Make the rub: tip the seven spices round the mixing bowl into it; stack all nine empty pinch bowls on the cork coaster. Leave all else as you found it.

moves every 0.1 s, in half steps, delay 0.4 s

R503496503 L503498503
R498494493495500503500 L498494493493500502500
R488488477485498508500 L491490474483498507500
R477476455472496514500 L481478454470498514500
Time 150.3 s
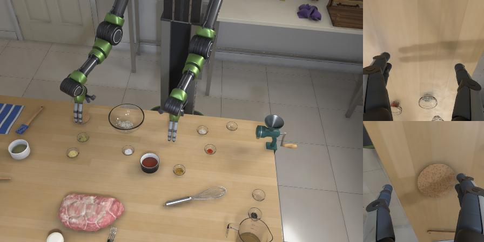C548 R388846578500600500482500402126t500425646i512574647m488574647e424762634 L508846553500600500518500598126t500575645i512426647m488426647e537761611

R468458437460496521500 L475464435458496518500
R466440435452496525500 L475446433455492521500
R472422445452498525500 L482430444459484523500
R480406458455500523500 L495412456466474527500
R486392466458502520500 L505398466471464533500
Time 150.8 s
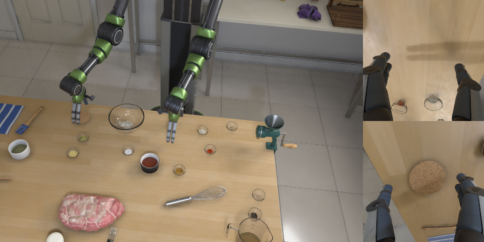C548 R385843573495599490484489402126t500425646i512574647m488574647e424763635 L506844547495599489517511598126t500575645i512426647m488426647e538763613

R491380468455510515500 L511382472477456539500
R498368468448522506500 L516366476480452544500
R503358470442534496500 L520354483483454547500
R511352472437540486500 L524346491485456548500
R516350478438542478500 L523344499489462547500
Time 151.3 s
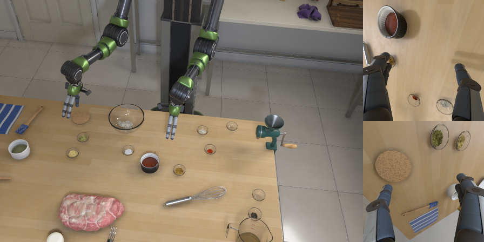C548 R379825561479589459489456411126t500425646i512574647m488574647e429771645 L503827535482590461495539592126t500575645i512426647m488426647e543771621

R518348483439540474500 L522344503490468545500
R521348488445536470500 L522344509490474543500
R525350493448532466500 L522344516491478541500
R531352502450528461500 L526346525492480539500
R537356510452524459500 L526348536493484540500
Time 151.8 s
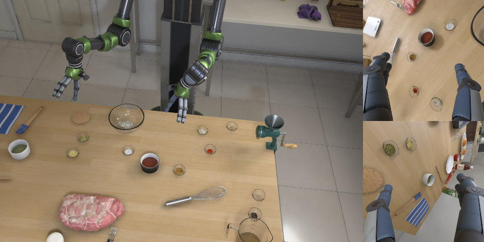C548 R380794554469566432465425443126t500425646i512574647m488574647e431776652 L506795532470577444453539579126t500575645i512426647m488426647e551776628

R545358517453520456500 L528352551496488539500
R550360522455518452500 L528356564496492539500
R556362528456514448500 L526364576497494537500
R562364535456510446500 L526372584499496535500
R571370542461504443500 L524382596502500532500
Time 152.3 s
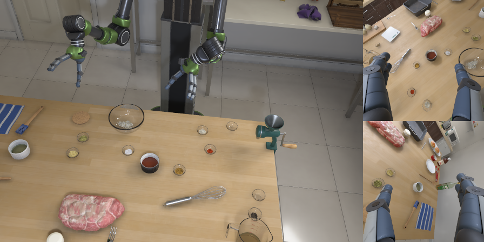C548 R386763553466547418436425483126t500425646i512574647m488574647e430776654 L511762536459562434432527568126t500575645i512426647m488426647e556776628

R579376548465498440500 L523390606503504530500
R587386557472492438500 L521406610509506530500
R595396564478486438500 L520424607516508528500
R598408569484482438500 L516450589522510524500
R599422572490476438500 L511472562520510517500
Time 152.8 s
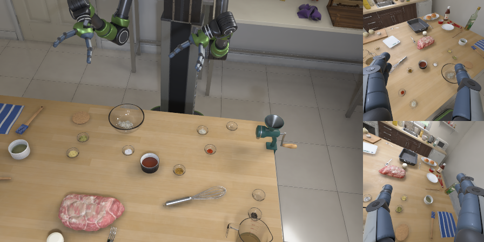C548 R399733559474532409412454510126t500425646i512574647m488574647e428776655 L516734553447550432425509565126t500575645i512426647m488426647e560777628

R594440566499474439500 L508488534515506511500
R584460559509470440500
R565476546512474449500 L502498507
R544486533510480463500 L501500504502502501500
R525494521507488479500
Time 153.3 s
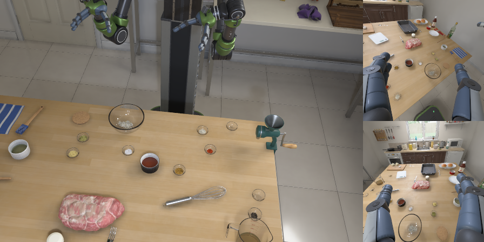C548 R420713573497526404400500503126t500425646i512574647m488574647e426776656 L519721572435547440428488569126t500575645i512426647m488426647e565776628

R511496510503492490500
R504498506501496496500 L501498503
hold
hold
hold
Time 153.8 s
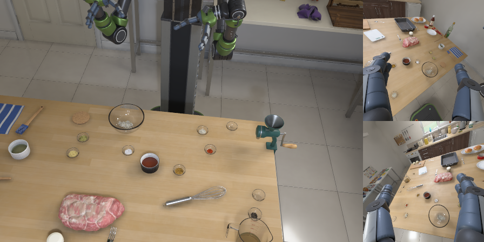C548 R431709580520530407405529489126t500425646i512574647m488574647e425776657 L519721573434548442429485569126t500575645i512426647m488426647e566776628

hold
R503498505
L503498505
hold
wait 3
R501502503 L501502503
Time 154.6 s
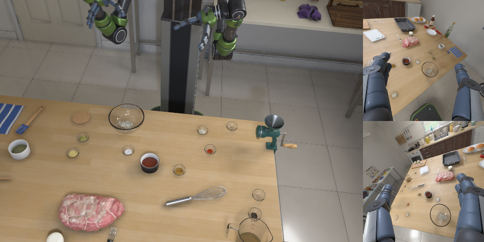C548 R432709581521530407405530488126t500425646i512574647m488574647e425776657 L519721573434548442429485569126t500575645i512426647m488426647e566776627

R501514503e501516498 L501514503e500516500
R501532503e500534500 L501532503e500534500
R501550503e503550503 L501550503e499550504
R501560503e506556506 L501560503e499558510
R501560503e506558506 L501562503e499558510
R501554504e503554503 L501556503e499556504
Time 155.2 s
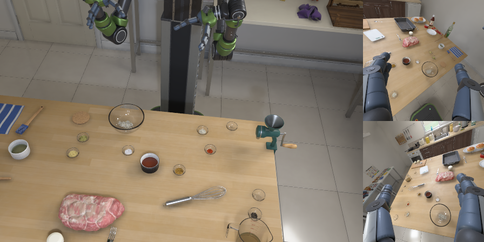C548 R432710581521530407405530488126t500425646i512574647m488574647e425777657 L519723573434548442429485569126t500575645i512426647m488426647e566777628

R501550504e500552500 L501552503e500552500
R501550503e501552498 L501548503e501552498
R501550503e501552498 L501548503e499552497
R501548503e499550497 L501548503e499550497
R501540503e494546492 L501540503e501546490
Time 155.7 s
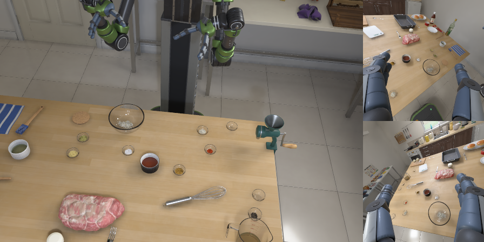C548 R432723581521530407405530488126t500425646i512574647m488574647e426788659 L519735573433547442429485569126t500575645i512426647m488426647e566788629

R501524503e491534489 L501526503e500534485
hold
R501502503
L501500504
hold
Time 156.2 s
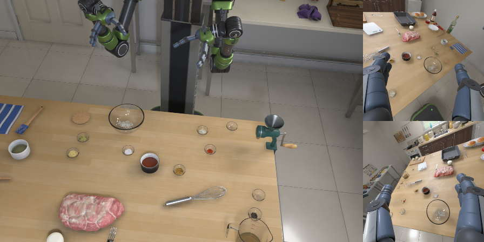C548 R432733581521530407405530488126t500425646i512574647m488574647e426799658 L519745573434548442429485569126t500575645i512426647m488426647e566799629

hold
hold
L485504493500492500500t500494500i500506500m500506500
L468508481499484497500t500488500i500512500m500512500
L445512463499470496500t500488500i500512500m500512500
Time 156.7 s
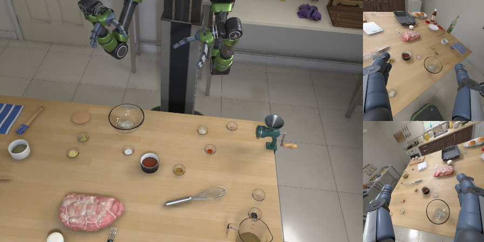C548 R432733581521530407405530488126t500425646i512574647m488574647e425801657 L519746573434548442429485569126t500575645i512426647m488426647e566801627

L425514451500458494500t500489500i500511500m500511500
L418512446501450492500t500489500i500511500m500511500
L423510452501446490500t500489500i500511500m500511500
L426508474502444488500t500489500i500511500m500511500
L426510501501442490500t500498500i500499500m500499500
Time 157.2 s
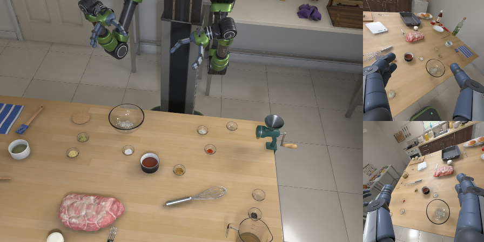C548 R432734581521530407405530488126t500425646i512574647m488574647e425801657 L513748569441549435422486561109t500564646i512438647m488438647e562802628

L422516540499438491500t500497500i500503500m500503500
L424524574497434491500t500498500i500503500m500503500
L442530603495430490500t500496500i500504500m500504500
L466532617494430492500t500496500i500504500m500504500
L494530609494438494500t500499500i500501500m500501500
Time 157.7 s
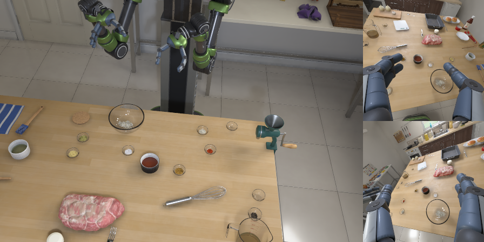C548 R432734581521530407405530488126t500425646i512574647m488574647e425801657 L497751561475553419404492525085t500551646i512449647m488449647e545801631

L514522588494450494500t500495500i500504500m500504500
L519516559496466494500t500499500i500501500m500501500
L516510535497480497500t500496500i500503500m500503500
L511506518t500501500i500501500m500501500
L506502508500494500500
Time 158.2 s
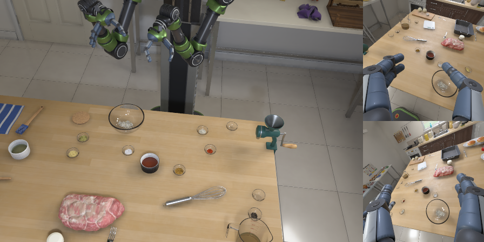C548 R431734581521530407405530488126t500425646i512574647m488574647e425801657 L488757582518551416402498478078t500548646i512453647m488453647e531804651

hold
hold
L503498503500500500500
hold
hold
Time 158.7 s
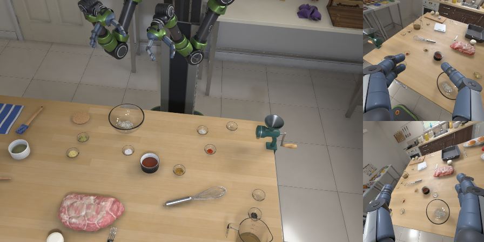C548 R431734581521530407405530488126t500425646i512574647m488574647e425801657 L491759587529550418406500466074t500546646i512455647m488455647e531806657

hold
hold
L504498501
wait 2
L504500501 B500501499
B498504497
B496509493
L507498504 B493514490
B491519486
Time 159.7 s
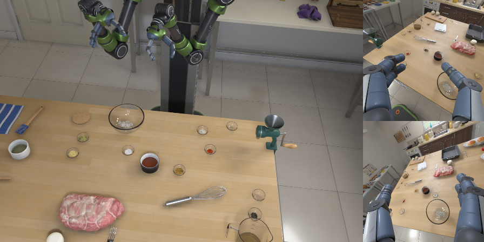C548 R431734581521530407405530488126t500425646i512574647m488574647e425801657 L491759588530550418406500466074t500546646i512455647m488455647e531805657

B490524483
B488528480
B486532477
B484536473
B483540470
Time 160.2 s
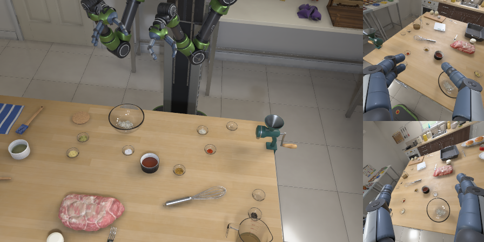C548 R434734585518530406405530491126t500425646i512574647m488574647e430801661 L494759590527550418405500469074t500546646i512455647m488455647e536806658

B481544467
B480548465
B478552463
B477555460
B476557458
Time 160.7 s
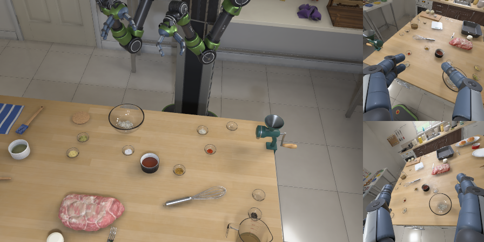C548 R443734597509530405405530500126t500425646i512574647m488574647e446801673 L503759596519550415403500478074t500546646i512455647m488455647e552806660

B476560456
B475562455
B474564453
B473565452
B472567451
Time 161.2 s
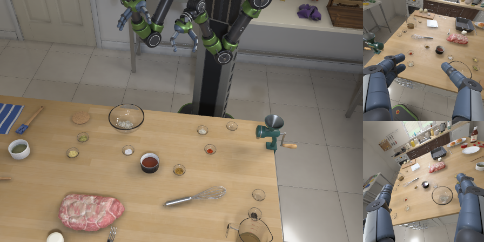C548 R459734614495530405406530514126t500425646i512574647m488574647e474801689 L519759604507550413400500492074t500546646i512455647m488455647e576806661

B472568451
B472569450
B472569450
B472568450
B472567451
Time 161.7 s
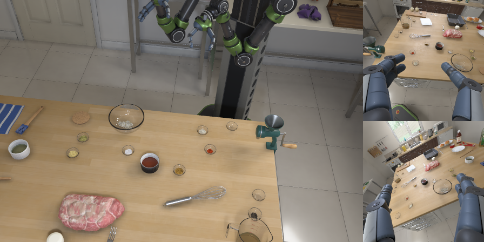C548 R482734631478530407410530531126t500425646i512574647m488574647e510801702 L539759611491550414401500510074t500546646i512455647m488455647e605806656

B473567451
B473566452
B474565453
B474563454
B475560456
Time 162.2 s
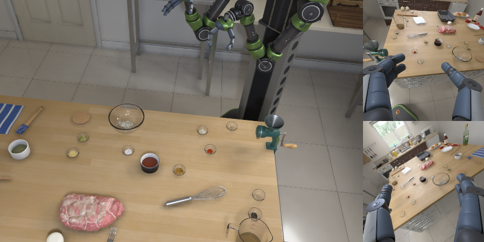C548 R510734644461530413417530547126t500425646i512574647m488574647e550801709 L561759613475550417404500529074t500546646i512455647m488455647e635806645

B476557458
B477555460
B478552462
B480549464
B481545467
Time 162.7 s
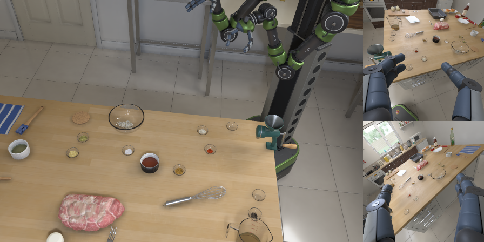C548 R537734651446530421427530561126t500425646i512574647m488574647e588801708 L583759612460550423411500545074t500546646i512455647m488455647e660806631

B482541470
B484537473
B486533476
B488528479
B489524482
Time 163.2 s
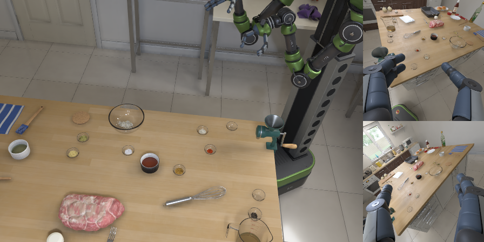C548 R559734654436530430436530571126t500425646i512574647m488574647e618801703 L599759608450550429418500558074t500546646i512455647m488455647e679806616

B491520485
B493515489
B496510493
B498505496
B499502498
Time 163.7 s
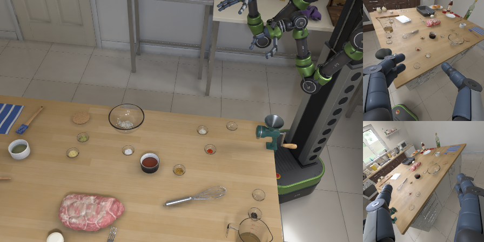C548 R573734653430530436443530576126t500425646i512574647m488574647e636801697 L609759605444550434424500565074t500546646i512455647m488455647e689806605

B500504498
B500509496
B499515494
B499520492
B499525489
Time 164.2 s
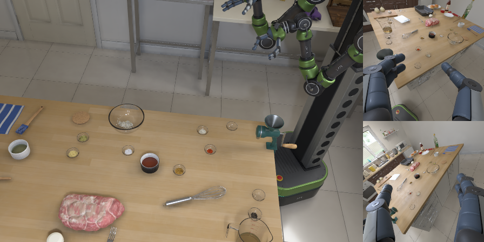C548 R577734653428530438445530578126t500425646i512574647m488574647e641801695 L611759604442550435425500567074t500546646i512455647m488455647e692806602

B499529487
B499534485
B499538484
B499542482
B499546480
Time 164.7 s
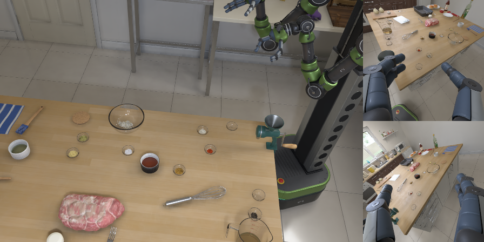C548 R581733649426530439447530579126t500425646i512574647m488574647e646801689 L614759599440550437427500569074t500546646i512455647m488455647e694806594

B499550478
B499554476
B498558475
B498560474
B499563472
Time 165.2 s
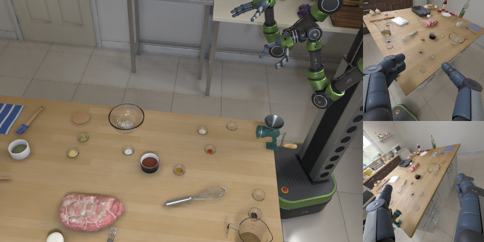C548 R588734638423530444452530583126t500425646i512574647m488574647e656801673 L618759586436550441432500573074t500546646i512455647m488455647e698806576

B499566471
B499568470
B499569470
B499571469
B499573468
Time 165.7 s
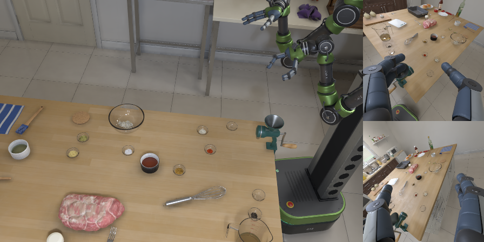C548 R599734620418530452461530587126t500425646i512574647m488574647e669801649 L623759565431550447439500579074t500546646i512455647m488455647e701806548

B499574467
B499574467
B499574468
B499574468
B499573468
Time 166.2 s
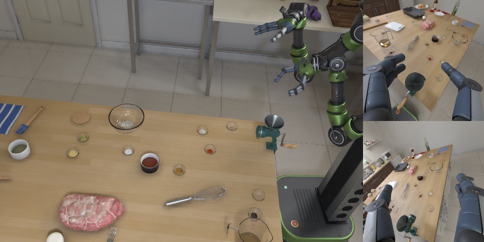C548 R609734598412530462471530591126t500425646i512574647m488574647e682801618 L626759541425550456449500586074t500546646i512455647m488455647e702806514

B499572468
B499572469
B499570469
B498568470
B498566471
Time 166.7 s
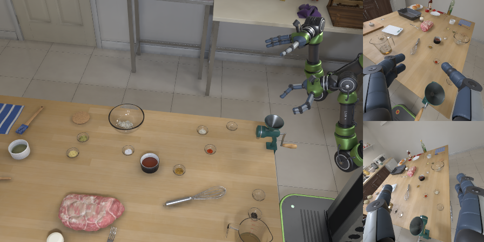C548 R616734573408530473483530594126t500425646i512574647m488574647e692801584 L627759514420550466460500592074t500546646i512455647m488455647e699806478

B499564472
B499561473
B499558475
B499555476
B499551477
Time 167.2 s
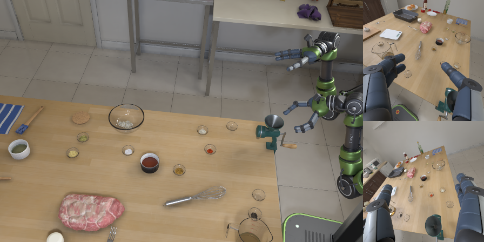C548 R621734549406530484494530595126t500425646i512574647m488574647e697801552 L624759489417550475471500596074t500546646i512455647m488455647e691806446

B499548479
B499544481
B498539483
B498534485
B499530487
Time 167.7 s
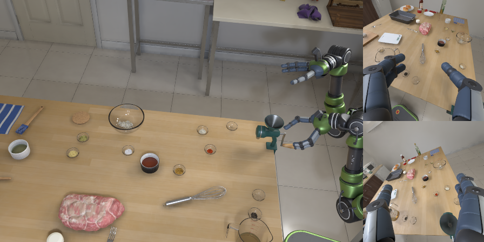C548 R622734529405530493503530595126t500425646i512574647m488574647e698801525 L619759469415550483481500598074t500546646i512455647m488455647e682806420

B500526488
B500521490
B499516493
B499511496
B500506498
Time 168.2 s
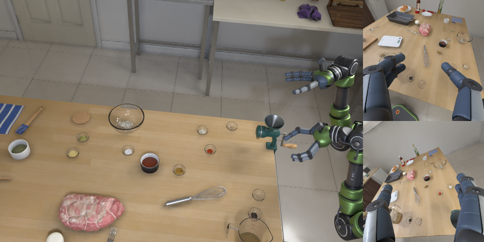C548 R622733516405530499509530595126t500425646i512574647m488574647e698801506 L616759456414550489487500599074t500546646i512455647m488455647e675806403

hold
hold
hold
hold
hold
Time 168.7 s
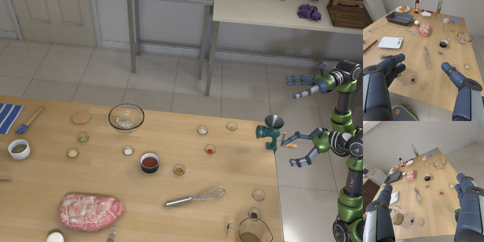C548 R622733511405530502511530595126t500425646i512574647m488574647e697801500 L614759451414550491489500599074t500546646i512455647m488455647e672806397

hold
L499520497501500490500
L495544503503498478500
L487582506507496458500
L483610507510496444500
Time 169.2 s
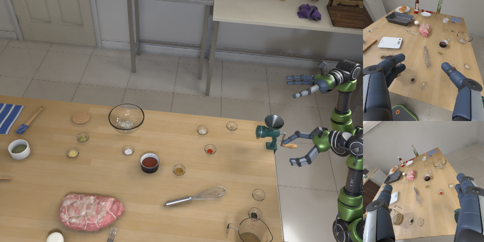C548 R622734512405530502511530595126t500425646i512574647m488574647e697801500 L614759452414550491489500599074t500546646i512455647m488455647e672806397

L480630508513496435500
L480636508512496430500
L480636508512496430500
L480636508512494430500
L479638508514494431500
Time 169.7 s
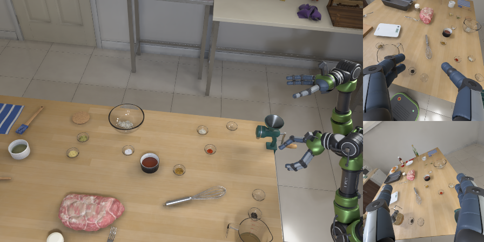C548 R622734512405530502511530595126t500425646i512574647m488574647e697801500 L612771453425566491487499599074t500546646i512455647m488455647e669806395

L479638508514494431500
L478640510514496431500
L478638510514496431500
L481626507512496437500
L484606505511496447500
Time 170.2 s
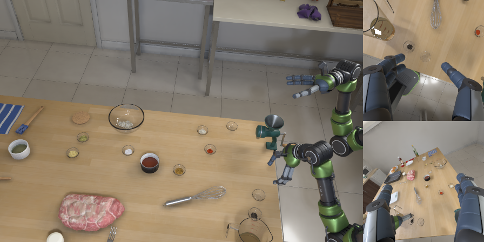C548 R622734512405530502511530595126t500425646i512574647m488574647e697801500 L609801456467594495483499598074t500546646i512455647m488455647e663808387

L489574503508496463500
L493546502505498478500
L498524499503498490500
L501510498501500496500
hold
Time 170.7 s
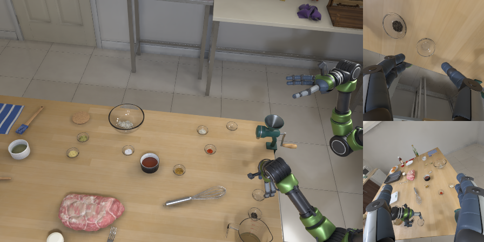C548 R622734512405530502511530595126t500425646i512574647m488574647e697801500 L605830459515599503479500598074t500546646i512455647m488455647e658807383

L501500498
hold
hold
hold
hold
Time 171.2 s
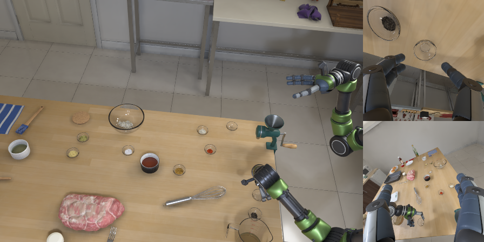C548 R622734511405530502511530595126t500425646i512574647m488574647e697801500 L605836459525597505478501598074t500546646i512455647m488455647e656807383

L503498499
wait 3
L501510498
L499524497502500501500t500497500i500504500m500504500
L498542499t500496500
L496552499i500505500m500505500
L499550497t500496500i500505500m500505500
L499540497t500496500i500505500m500505500
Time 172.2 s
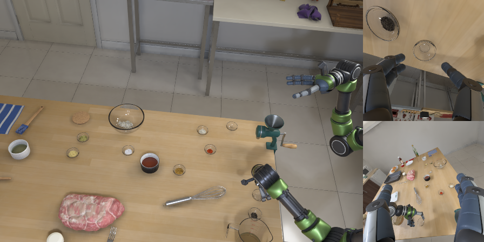C548 R622734512405530502511530595126t500425646i512574647m488574647e697801500 L605837459525597505478501598074t500546646i512455647m488455647e656807383

L501524498t500495500i500505500m500505500
L501512498t500495500i500505500m500505500
L501504498t500495500i500505500m500505500
R502502494t500504500i500496500m500496500 Lt500495500i500505500m500505500
R497518484498500493500t500512500i500488500m500488500 Lt500500499i500505500m500501500
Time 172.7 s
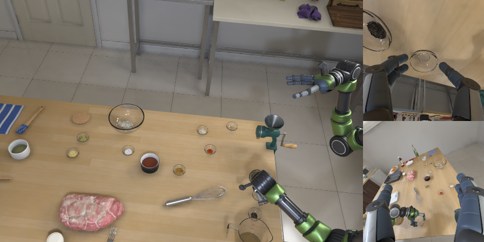C548 R622734512405530502511530595126t500425646i512574647m488574647e697801500 L604847459525597506478500598062t500540646i512462647m488462647e657808382

R491538468495500484500 Lt500498499i500501499m500501499
R482570444489498469500t500511499i500489499m500489499 L501496498t500494499i500503499m500504499
R476596423486498458500t500511499i500489499m500489499 L501488498t500490499i500505499m500506499
R472612409484500451500t500511500i500489500m500489500 L496466499501502498500t500490498i500507499m500507499
R470618404483502448500t500512500i500488500m500488500 L487440500501504498500m500508499
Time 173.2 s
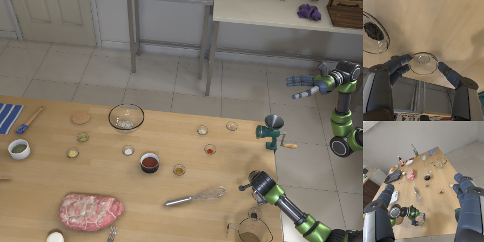C548 R621735510405532501512531595117t500432646i512566647m488566647e697801499 L604848460525597506478500598054t500537646i512467647m488466647e657808382

R470622402483504448500t500503500i500498500m500498500 L463416503500512500500i500508499
R470622404486506447500t500506500i500495500m500495500 L439402506500518500500m500509499
R470624404486508447500t500501500i500499500m500499500 L415392509500526500500
R470624404488510446500t500505500i500496500m500496500 L405388509500530500500
R468624404486514447500i500497500m500497500 L398386509500532500500
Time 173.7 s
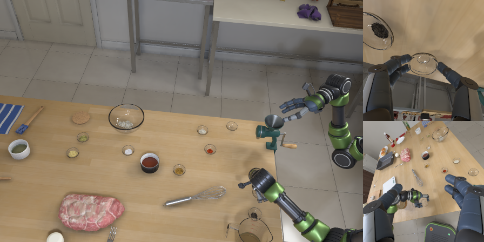C548 R616758494420560496522535591084t500449645i512550647m488550647e697805487 L602841460526596506480500598052t500535645i512467647m488466647e656807383

R468624404487516448500 L396384509500532500500
R470624404487520448500t500507500i500495500m500495500 L396382509500532500500
R470624404487522448500t500501500i500499500m500499500 L398382509500532500500
R470624404486524447500t500499500 L398384511500530500500
R467624405485526449500 L400386510502530501500
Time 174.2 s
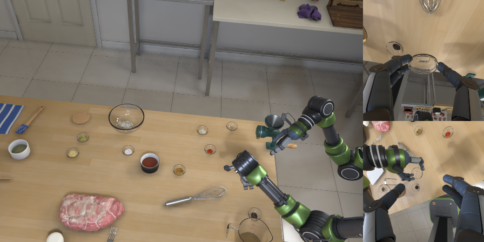C548 R609785474449586493543532584076t500453645i512546646m488547646e698808474 L584819462526597500499500600051t500535645i512469647m488466647e637797394

R467626407483530448500 L411398509502528501500
R469624408482532450500 L426412508501524503500
R471614415483532455500 L450436505499516502500
R475600427485528462500 L470458503499510502500
R484572446490522472500 L485478500
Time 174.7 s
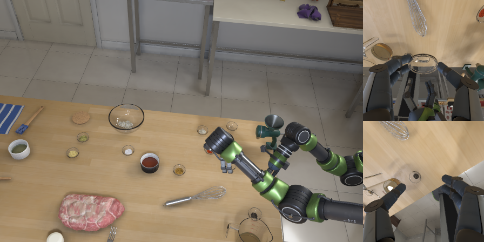C548 R603813454485598490567518572074t500454645i512545646m488545646e696808467 L561795464526596495522499597051t500535645i512469647m488466647e614772405

R490546465493514483500 L494488500
R495522484496508492500
R498510493
hold
hold
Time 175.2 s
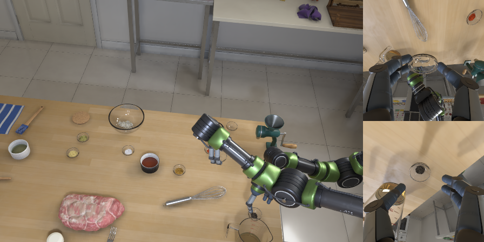C548 R598834438512597480583501556074t500454645i512545646m488545646e689806463 L552784465525596492532500595051t500535645i512469647m488466647e604753409

hold
hold
hold
R502498501 L506498500
hold
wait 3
